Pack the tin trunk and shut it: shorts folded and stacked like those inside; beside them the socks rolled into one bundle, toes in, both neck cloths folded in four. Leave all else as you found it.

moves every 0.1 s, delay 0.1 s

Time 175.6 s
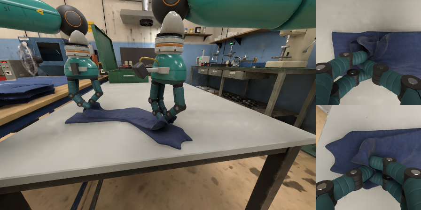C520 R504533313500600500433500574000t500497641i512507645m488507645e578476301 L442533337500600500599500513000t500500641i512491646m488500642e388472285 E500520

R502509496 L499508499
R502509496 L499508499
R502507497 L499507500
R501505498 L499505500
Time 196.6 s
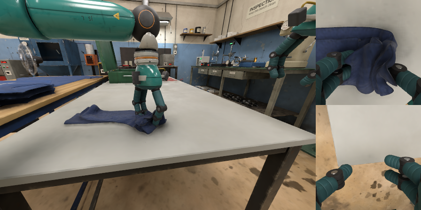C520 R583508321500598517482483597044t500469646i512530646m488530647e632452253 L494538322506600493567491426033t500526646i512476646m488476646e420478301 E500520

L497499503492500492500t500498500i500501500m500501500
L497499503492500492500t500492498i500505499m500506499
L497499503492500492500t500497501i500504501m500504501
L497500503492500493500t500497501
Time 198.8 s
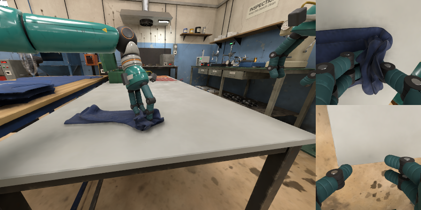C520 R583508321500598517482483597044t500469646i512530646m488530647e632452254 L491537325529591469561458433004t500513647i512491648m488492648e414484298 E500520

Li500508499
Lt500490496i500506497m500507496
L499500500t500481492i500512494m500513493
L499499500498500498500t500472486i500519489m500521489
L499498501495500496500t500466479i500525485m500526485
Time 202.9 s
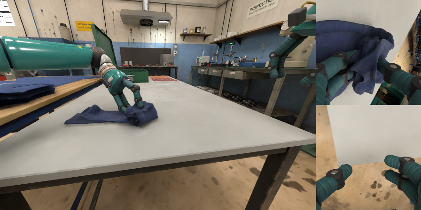C520 R583508321500598517482483597044t500469646i512530646m488530647e632452253 L483534332563566459555425464020t500519646i512482647m488482647e406492293 E500520

L496498503507500511500t500505500i500495500m500495500
L495499502507500511500
L496499503507500511500t500504500i500496500m500496500
L496499503507500511500t500504500i500496500m500496500
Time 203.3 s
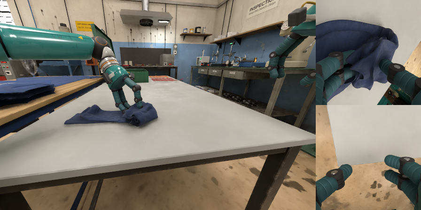C520 R583508321500598517482483597044t500469646i512530646m488530647e632452254 L481534333552579467566438457030t500524646i512477647m488477647e405487293 E500520

L496499503507500511500t500505500i500495500m500495500
L495500503507500511500
L494500504506500509500t500503500i500497500m500497500
L493500504505500508500i500498500m500498500
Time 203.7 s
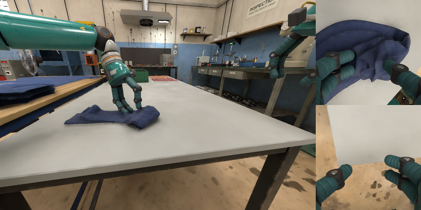C520 R583508321500598517482483597044t500469646i512530646m488530647e632452254 L479534335538589476575455452039t500529646i512472647m488472647e405482295 E500520

L492500505504500507500
L492500505504500506500
L492500505504500506500
L494497504503500505500
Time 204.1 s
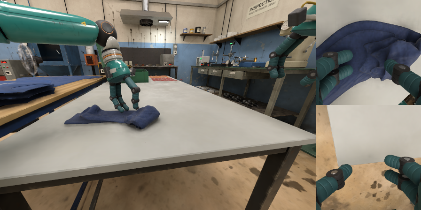C520 R583508321500598517482483597044t500469646i512530646m488530647e632452254 L475534337528594482579466449043t500530646i512471647m488471647e405479295 E500520

L496493502502500504500
L498491501502500504500
L499489501502500503500
L500489500502500503500
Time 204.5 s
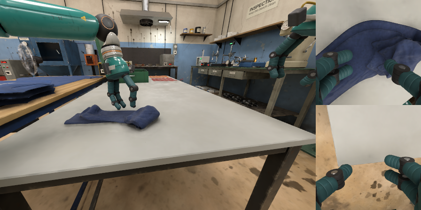C520 R583508321500598517482483597044t500469646i512530646m488530647e632452254 L473532338522597486581474448043t500530646i512471647m488471647e405477296 E500520

L499489500502500503500
L499489500502500503500e500488501
L500489501502500503500
L500489501502500503500
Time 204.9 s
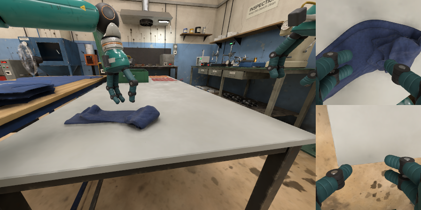C520 R583508321500598517482483597044t500469646i512530646m488530647e632452253 L473527338518598489582479447043t500530646i512471647m488471647e405473296 E500520

L499489500502500503500
L499489500502500503500
L499491501501500502500
L500494500500500502500
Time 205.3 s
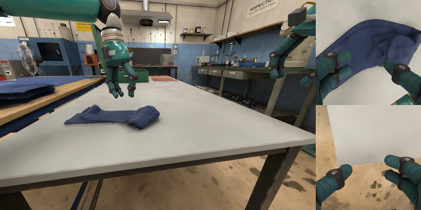C520 R583508321500598517482483597044t500469646i512530646m488530647e632452253 L472522338513599492583484447043t500530646i512471647m488471647e406469297 E500520

L500497500500500501500
hold
hold
hold
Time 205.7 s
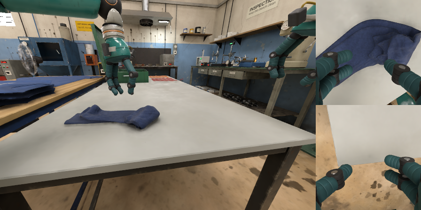C520 R583508321500598517482483597044t500469646i512530646m488530647e632452254 L472521339512599492583486447043t500530646i512471647m488471647e406468297 E500520

L505500497501502501500
L510500494503503503500t500499500i500501500m500501500
L516499490504505505500t500496499i500504499m500503499
L519499487505506506500t500497500i500503500m500503500
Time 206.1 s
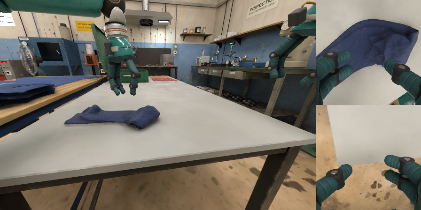C520 R583508321500598517482483597044t500469646i512530646m488530647e632452253 L475521337509599495582490444042t500530646i512471647m488471647e408468298 E500520

L521500486505507507500t500495499i500504499m500504499
L522500487505507507500t500498500i500502500m500502500
L522499487505507507500t500496499i500503499m500503499
L521500486506507506500t500499501i500501501m500502501
